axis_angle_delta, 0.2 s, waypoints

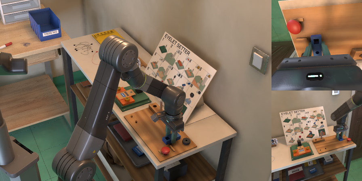R 517 -115 24, 0 0 -100, 37 93 0, 31. Base. Camera -492 -709 1136, 63 50 -59, 62 -79 0

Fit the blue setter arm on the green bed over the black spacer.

position: 0.1 0.1 2.8; rotation: -0.02 -0.05 1.00 0.8; gripper: 2.0
base: 0.0 0.0 0.0
